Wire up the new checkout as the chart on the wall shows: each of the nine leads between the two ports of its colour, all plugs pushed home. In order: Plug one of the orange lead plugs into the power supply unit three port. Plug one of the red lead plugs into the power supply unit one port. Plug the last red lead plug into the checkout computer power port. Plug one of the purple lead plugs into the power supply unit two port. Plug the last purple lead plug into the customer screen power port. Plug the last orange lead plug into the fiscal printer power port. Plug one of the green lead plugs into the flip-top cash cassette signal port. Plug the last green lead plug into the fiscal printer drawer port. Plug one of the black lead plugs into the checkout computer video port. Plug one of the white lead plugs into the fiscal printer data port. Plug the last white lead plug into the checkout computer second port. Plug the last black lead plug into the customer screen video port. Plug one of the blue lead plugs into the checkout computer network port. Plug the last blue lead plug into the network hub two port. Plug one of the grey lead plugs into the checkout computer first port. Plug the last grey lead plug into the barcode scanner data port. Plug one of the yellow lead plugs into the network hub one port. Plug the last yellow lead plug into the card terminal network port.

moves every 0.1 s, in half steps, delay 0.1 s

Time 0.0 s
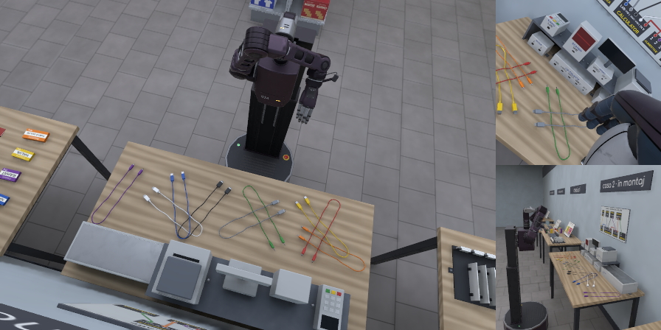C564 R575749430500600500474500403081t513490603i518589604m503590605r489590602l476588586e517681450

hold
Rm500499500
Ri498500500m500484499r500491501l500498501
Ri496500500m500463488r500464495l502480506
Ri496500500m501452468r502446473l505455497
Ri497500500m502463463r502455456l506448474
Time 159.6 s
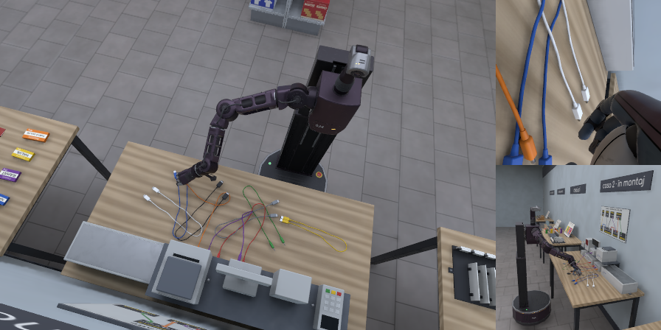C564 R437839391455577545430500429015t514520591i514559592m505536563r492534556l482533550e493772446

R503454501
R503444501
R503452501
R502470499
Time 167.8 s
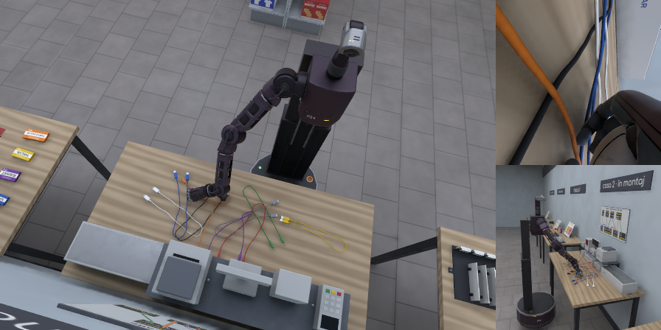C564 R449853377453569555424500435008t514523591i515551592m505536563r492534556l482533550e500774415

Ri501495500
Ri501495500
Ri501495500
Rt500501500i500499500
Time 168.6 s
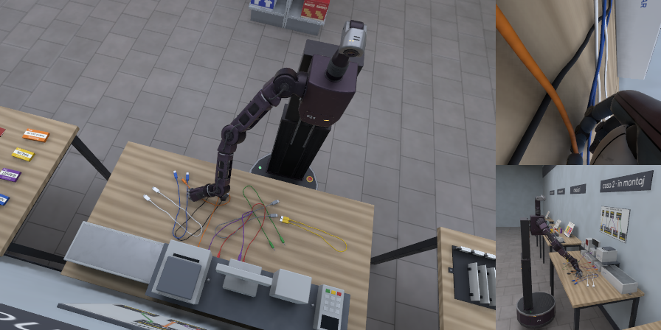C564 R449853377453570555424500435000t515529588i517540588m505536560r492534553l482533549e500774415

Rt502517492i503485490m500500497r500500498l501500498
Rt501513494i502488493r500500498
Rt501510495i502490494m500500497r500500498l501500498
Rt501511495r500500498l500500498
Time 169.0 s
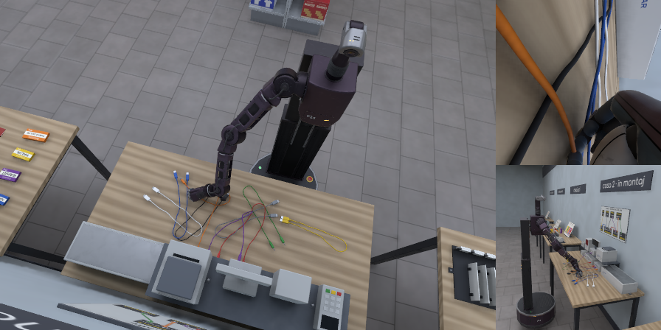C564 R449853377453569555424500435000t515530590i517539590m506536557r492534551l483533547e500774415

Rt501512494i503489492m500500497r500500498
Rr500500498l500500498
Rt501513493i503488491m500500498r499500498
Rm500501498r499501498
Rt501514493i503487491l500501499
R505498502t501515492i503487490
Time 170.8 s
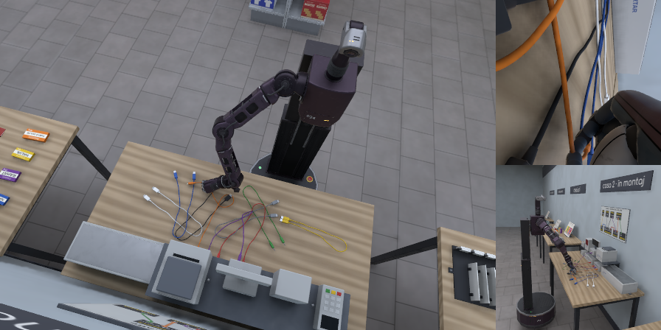C564 R467850389453570554424499435000t515530591i517539591m506538552r492537546l482535542e489761414

R544512542t503523483i505481481m500500501e514482451
R536512537t504524481i506480479r500500501e515492463
R520506522
Rt503521485i505483483
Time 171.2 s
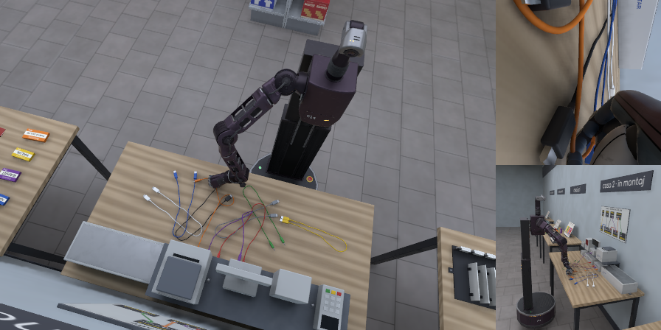C564 R473852396453570554424499435000t515531591i517539591m506538553r492537547l482535543e491759406

Rt502517490i504486488m500500499r499500499l500501499
Rt501512493i502489492
Rt501513493
Rl500500501
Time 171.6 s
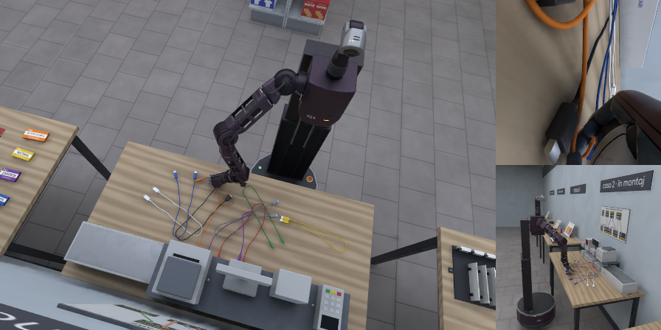C564 R473852396453570554424500435000t515530591i517539591m506538552r491537546l481536542e491759406

Rt500509495i501494494m500499502r500500501
Rt499495501i498511501m500499505r501498505l501498504
Rt498482502i496527502m500499508r501497507l501497504
Rt498477501i496529502m500500505r500498507l501498504
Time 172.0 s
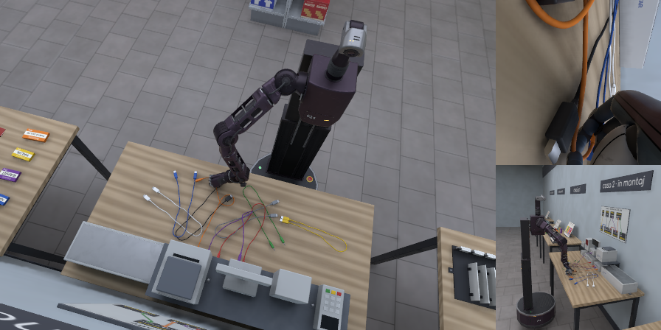C564 R473852396454570554424500435004t514526592i515549592m506537556r492535550l482534545e491759406

Rt499481500i497523500m499500505
Rt499491499i499510499m499500504r500500503l500500502
hold
hold
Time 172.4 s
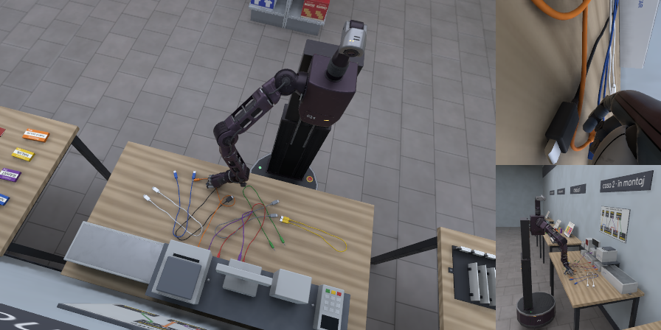C564 R473852396453570554424500435033t512508592i513571592m505537562r492534555l482533549e491759406

Rl500500501
Rl500500501
Rl500500502
R503498501
R514482487e506480469
R527460473e513454435
R532440462e516436421
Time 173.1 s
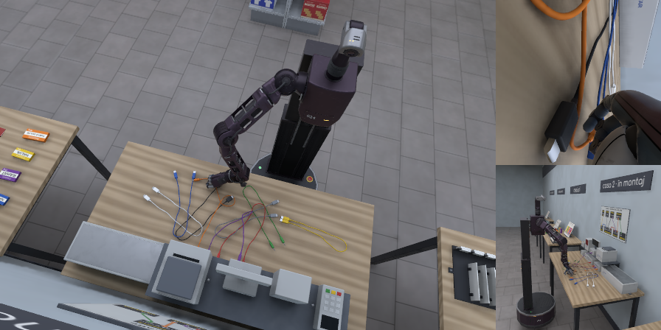C564 R475850394454570554424500435033t512508592i513571592m505537562r492534555l482533550e493755400

R520452472e512452447
R508476488
R502494499502502499500
hold
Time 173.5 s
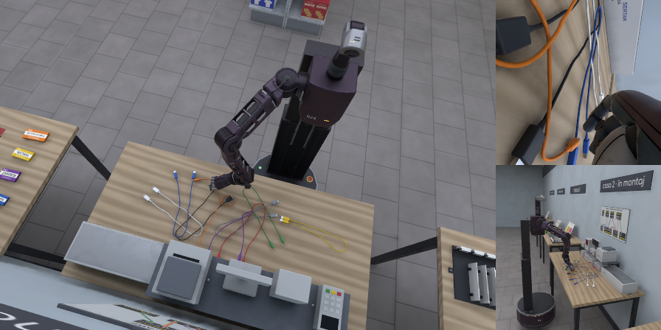C564 R478843390454570554424500435033t512508592i513571592m505537562r492534555l482533550e494749394

hold
hold
hold
hold
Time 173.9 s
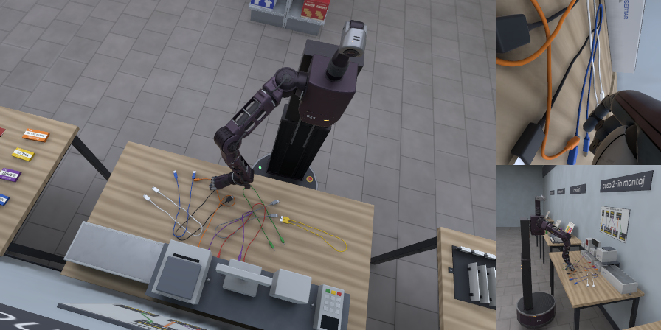C564 R478843390454570555424501435033t512508592i513571592m505537562r492534555l482533550e494749394

hold
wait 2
R485496505500484500500t501507499i501492499
R468490507500466500500t501509499i500496500
R462488512501450502500t501511499i502489498m501500498r500500498l501500499
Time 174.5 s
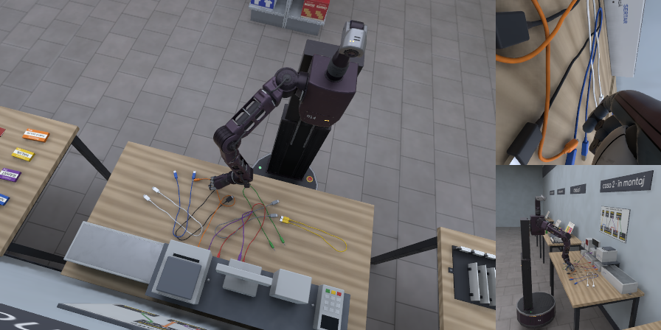C564 R475842390449570550431501428026t513513591i513566592m505537562r492534555l482533550e491747396

R464486513499444503500t501504499i501495500m501500500r499500500l501500500
R467488514498440501500t500501499i500495499
R468488512500440500500i500498500r500500501
R468490512500440500500i500498500
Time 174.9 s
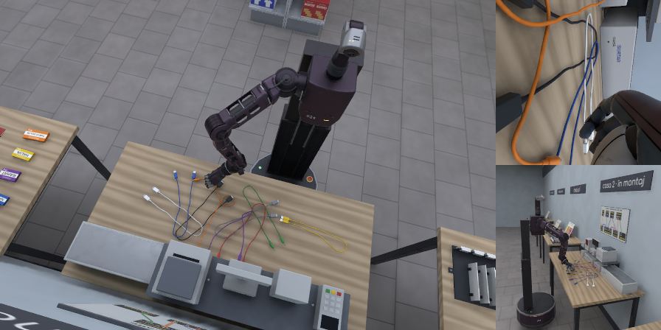C564 R467840391433570526464500407019t514517590i514560591m506537562r491534555l482533550e482745410

R466488512498440501500t500502500
R464488513498440501500t501504499i501496499
R462488512498442501500t501513497i502488495m500500498r500500498l500500498e471478584
R460488513500448500500t500503499i500497499m499500500r499500500l500499500e478480579
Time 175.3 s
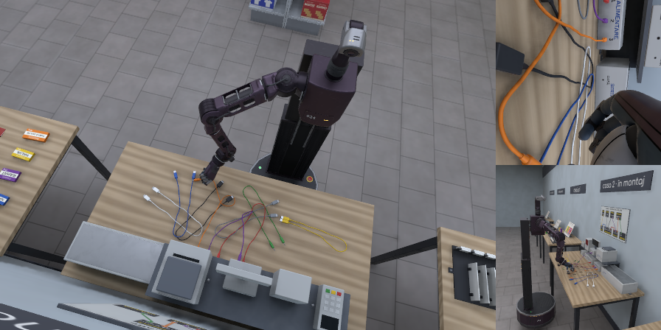C564 R460838392428569497504500400012t514521589i515555590m506537562r492534555l482533550e475741425

R462488512500458500500t500499501i499504501r500500501e485482565
R475492508500474500500r500500501l500500501
R490496502500488500500i499505502
hold
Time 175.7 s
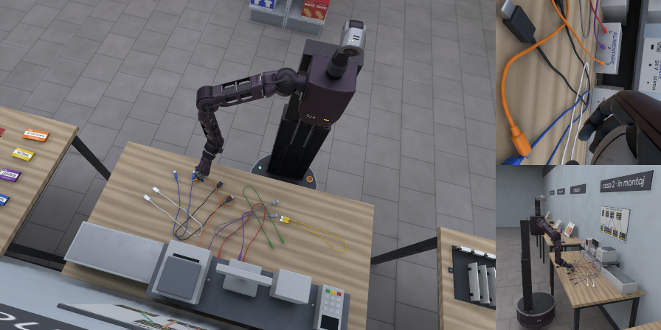C564 R454836394430569483524500403014t514521590i514559591m505537562r492534555l482533550e473739433

Rt500499500
hold
hold
R503500501500502500500
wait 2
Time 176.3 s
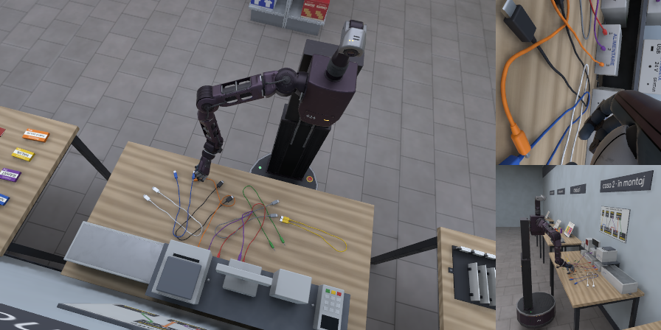C564 R454836394430569483523500403015t514520590i514559592m505537562r492534555l482533550e473739433

hold
R502520499501498502500e506522499
R503542501499496503500e515544494
R503556503500496504500e521558489
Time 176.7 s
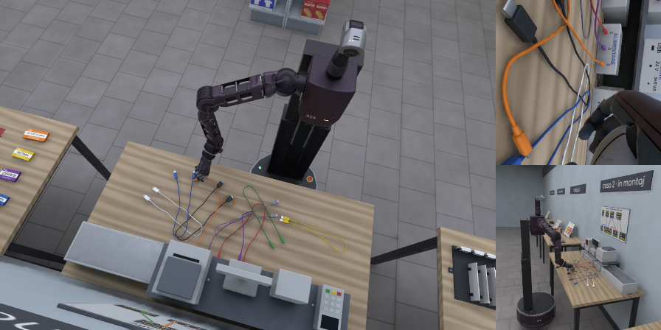C564 R454839394430569483524500403015t514520590i514559592m505537562r492534555l482533550e474743433

R503558501500496504500e526560489
R504550500499496503500e524554496
R505538502e520542502
R505522502e512524503
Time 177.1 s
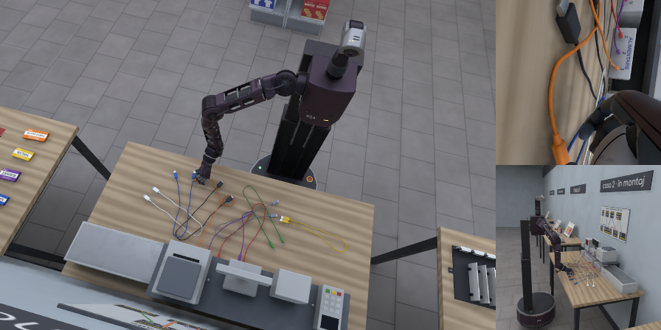C564 R455850394429567480527500404015t514520590i514559592m505537562r492534555l482533550e479753432

R503508501
hold
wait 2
R499500498
hold
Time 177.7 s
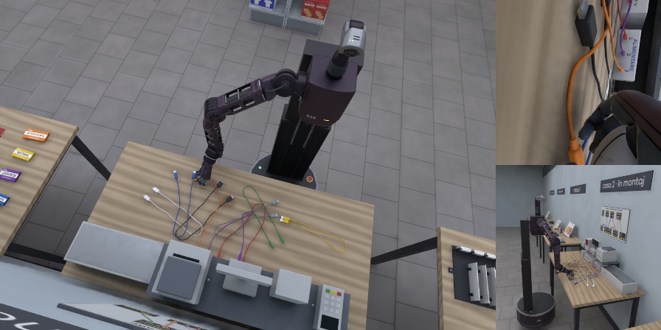C564 R455852394429567480527500404015t514520590i514559592m505537562r492534555l482533550e480754432

R499500498
hold
hold
R502500499
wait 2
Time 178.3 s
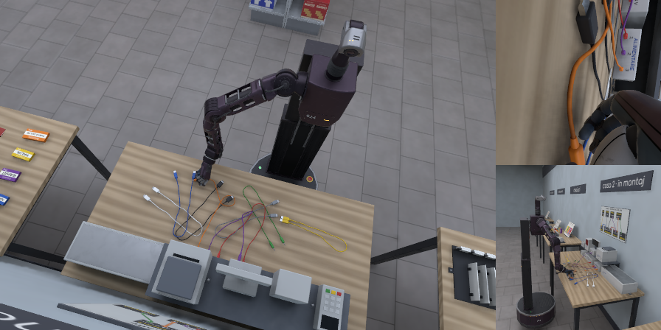C564 R454852394429567480527500404015t514520590i514559592m505537562r492534555l482533550e480755432

Rt501505500i501495500
hold
Ri501495500
Rt500502500i500495500
Ri500495500
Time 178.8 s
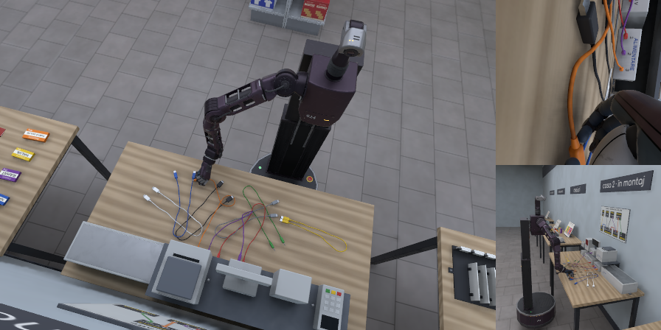C564 R454852394429567480527500404008t515525590i515554592m505537562r492534555l482533550e480755432

Rt499497500i500495500
Rt500496500i501494500
Rt500496500i501494500
Ri501494499
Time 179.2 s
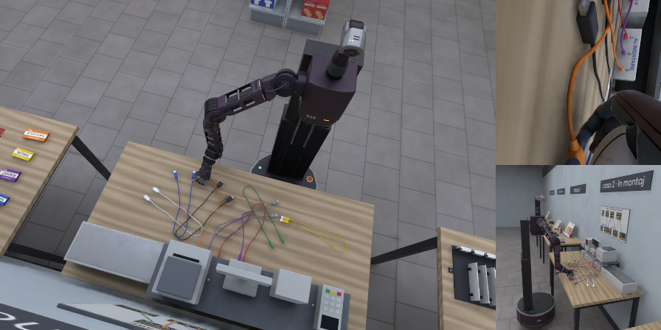C564 R454852394429567480527500404008t514522590i515549592m505537562r492534555l482533550e480755432

Ri501494499
Rt500508498i501494496r500500499l500500499
Rt502518493i503487490m501500497r500500498l500500498
Rt503526487i504482483r500500497l501500498
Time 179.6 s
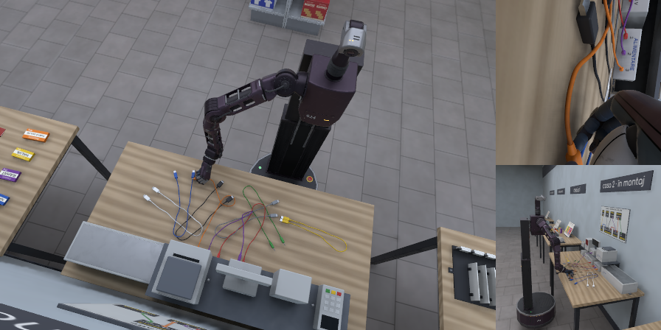C564 R454852394429567480527500404005t514523590i516544591m505537562r492534555l482533550e480755432

Rt503524486i505480482l501500498
Rt504525484i506478480m500500497r500500498l501501498
Ri506477479r500500498
R503486501m500500497r500500498l500500498e492490517
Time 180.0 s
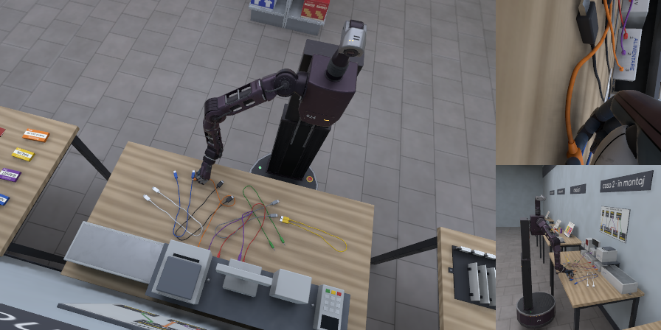C564 R454852394429567480527500404003t514525591i516545593m506537558r492534552l482533547e480755432

R504462500501498502500m500500497r500500498l500500498e481468532
R504432500499492503500
R508406499499484503500i506476477m500500498r500500498l500500498
R509390496498478505500
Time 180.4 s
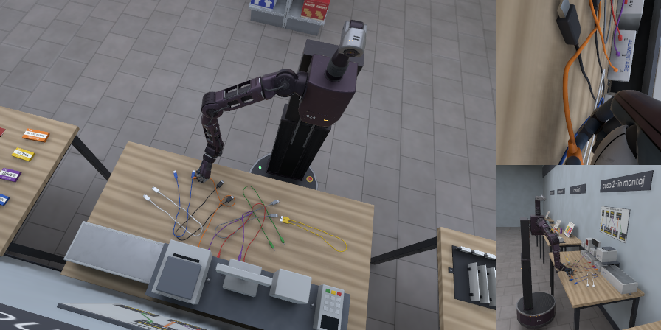C564 R455843394429567478530500405003t514526591i516546593m506537555r492534550l482534545e475744439

R510382489498476505500m500501498r500501498l500501498
R513380484496474506500
R516378476496472506500
R515380469496472506500
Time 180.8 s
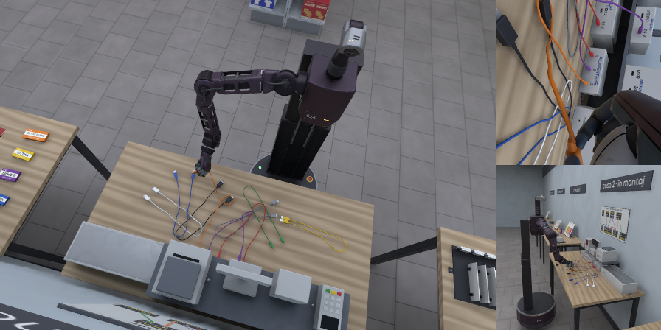C564 R457820391431564466545500411003t515526591i516546593m506538553r492534548l482534543e472726453

R515382465496472506500t503523483r500501499l500501500
R517382464496474506500
R517384464495474504500e519460559
R516386462495474504500e521468559
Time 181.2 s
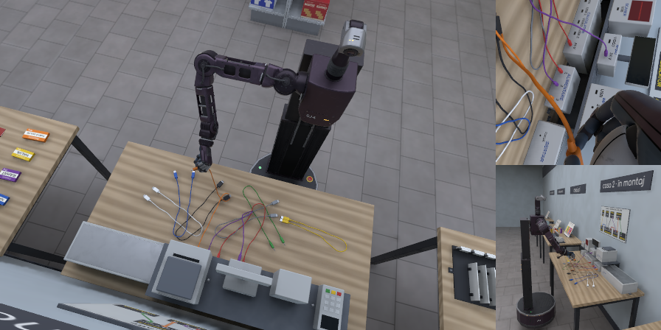C564 R460796384436560452560501420003t515526591i516546593m506538553r492535547l482535543e474715466

R517390464497476503500
R514406468497484503500
R512426473498492501500
R513450479
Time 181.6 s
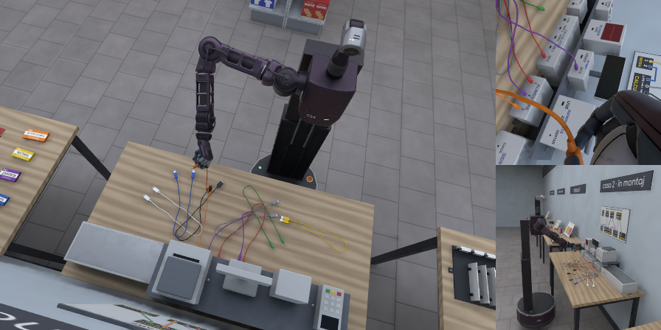C564 R462776378442557443570501429003t515526591i516546593m506538553r492535547l482535543e477711473

R510476489500498500500
hold
hold
hold
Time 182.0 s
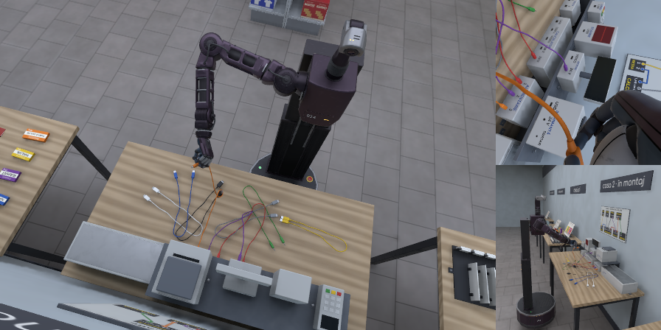C564 R463772376442557442571500430003t515526591i516546593m506538553r492535547l482535543e478709473

hold
hold
hold
hold
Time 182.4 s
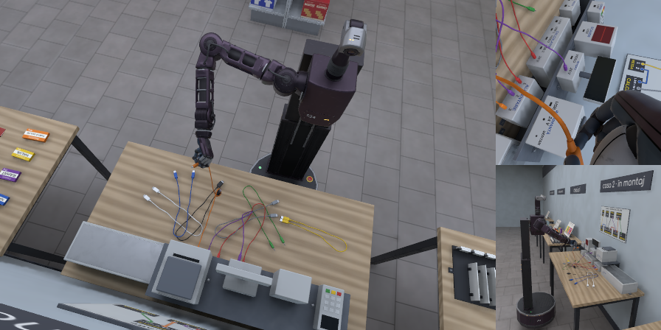C564 R463772376442557442571500430003t515526591i516546593m506538553r492535547l482535543e478709473

hold
hold
hold
hold
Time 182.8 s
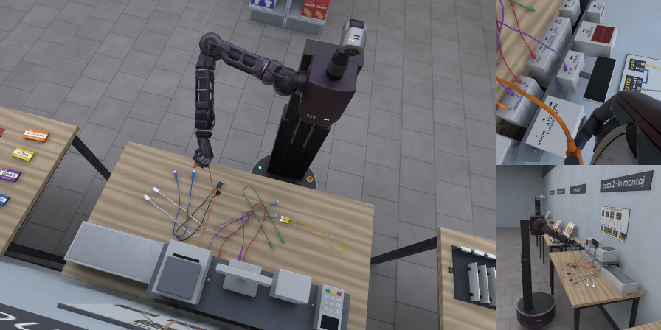C564 R463772376442557442571500430003t515526591i516546593m506538553r492535547l482535543e478709473

hold
hold
hold
R501492506500508500500
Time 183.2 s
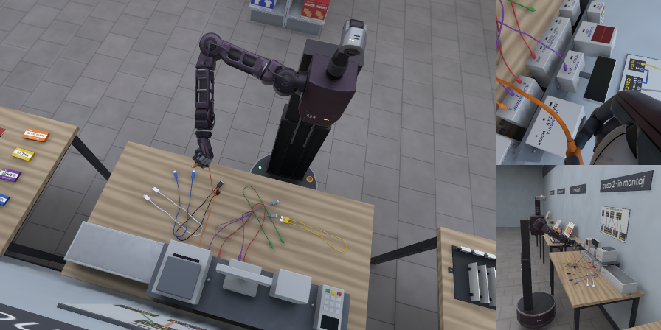C564 R463772376442557442571500430003t515526591i516546593m506538553r492535547l482535543e478709473

R497486512498518501500e502444480
R496486515499522503500e503438477
R495484518499530503500
R490478522497540503500t501523483r499501500
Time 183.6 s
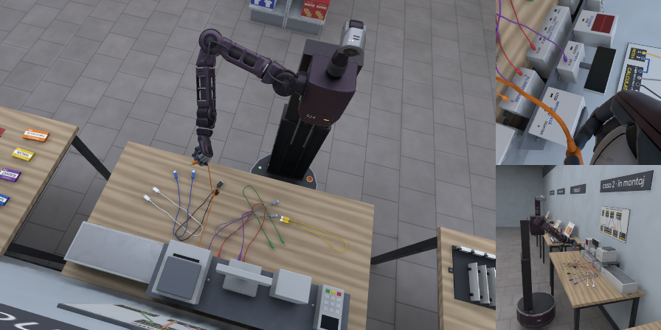C564 R462770379436556448563500422003t515526591i516546593m506538553r492535547l482535543e478698469

R486478528497550503500
R485478531499552503500
R485480531500548504500
R487478530500542504500
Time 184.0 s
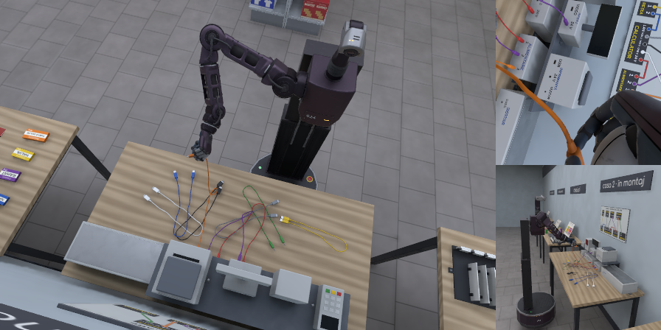C564 R458765386421555471534500406003t513527591i516546593m506538553r491536547l482535543e479690465

R490484522499528503500
hold
R501496502500504500500
hold
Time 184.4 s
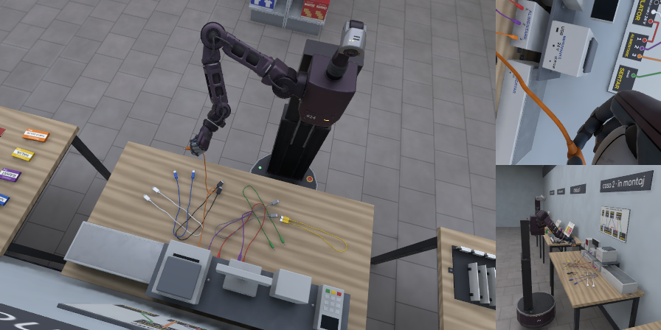C564 R456763390417553484518500402003t513527591i516546593m506538553r491536547l482535543e480689464

hold
hold
hold
hold
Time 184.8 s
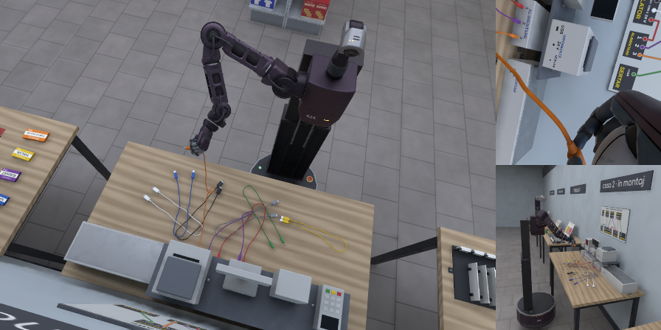C564 R456763390417553485518500402003t513527591i516546593m506538553r491536547l482535543e480688464

hold
hold
hold
hold
